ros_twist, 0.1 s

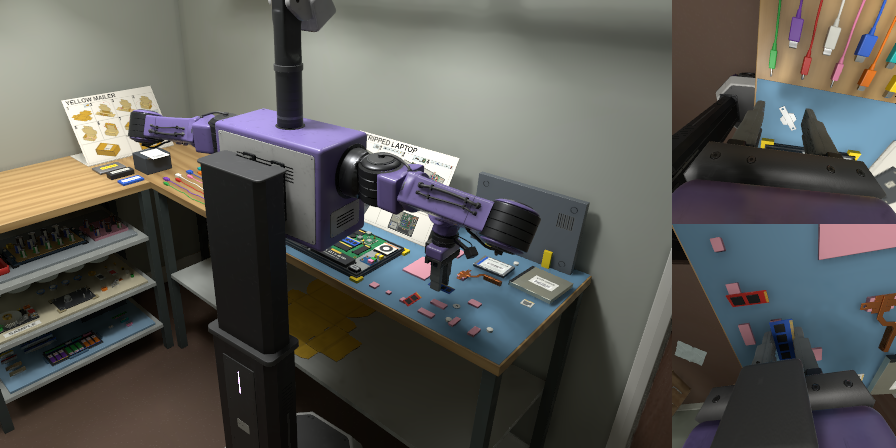R 281 -307 60, 0 0 -100, 100 -5 0, 29. L 289 380 83, 0 1 -100, 99 -10 0, 52. Base. Camera -841 -836 840, 70 55 -45, 62 -78 1

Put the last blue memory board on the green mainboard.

right_twist: {linear: {x: 0.067, y: 0.263, z: -0.001}, angular: {x: -0.05, y: -0.02, z: -0.08}}
right_gripper: {position: 0.019}
left_twist: {linear: {x: 0.000, y: 0.000, z: 0.000}, angular: {x: 0.00, y: 0.00, z: 0.00}}
left_gripper: {position: 0.052}
cmd_vel: {linear: {x: 0.000, y: 0.000}, angular: {z: 0.00}}
